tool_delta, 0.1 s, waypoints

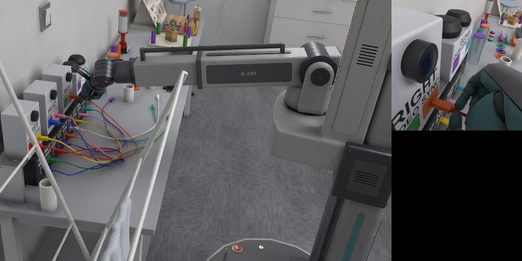R -341 725 1470, -49 87 4, 5 -1 100, 0, tips 17 37 105, 20 55 103, 6 36 87, -9 32 79, -18 32 70. Base. Camera 874, 5 48 88, 99 -10 0

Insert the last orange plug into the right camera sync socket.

R502499500500500502501t500501500i500499500m500500500r500500499l500500500 B500500500
